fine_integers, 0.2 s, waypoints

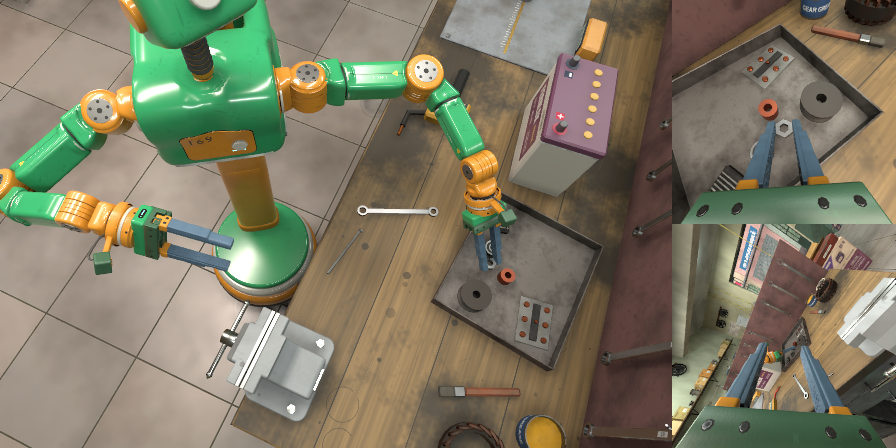R 374 -3 270, 40 90 -16, 26 -28 -92, 49. L 404 519 40, 62 18 -77, 27 -96 0, 24. Camera 636 104 964, -37 10 -92, 19 98 4
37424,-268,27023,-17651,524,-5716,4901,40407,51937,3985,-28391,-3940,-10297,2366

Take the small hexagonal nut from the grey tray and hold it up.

38722,3183,27680,-16574,827,-5430,4901,39929,50517,7188,-28613,-3609,-10827,0
